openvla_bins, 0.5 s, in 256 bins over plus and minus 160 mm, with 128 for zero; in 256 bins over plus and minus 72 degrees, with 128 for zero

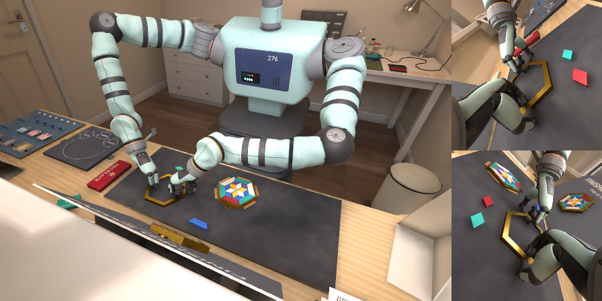R -233 107 757, -1 81 59, 58 48 -65, 3, tips 14 27 90, 15 50 92, 5 36 63. L -130 136 720, -1 81 59, 100 -5 8, 4, tips 15 -27 91, 15 -50 92, 6 -37 62. Base. Camera 543, 1 -81 -59

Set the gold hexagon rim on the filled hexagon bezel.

128 129 128 128 128 128 0 129 130 127 128 124 126 128 128 127 128 128 128 128 128 128 5 128 128 127 129 131 127 128 128 128 128 128 128
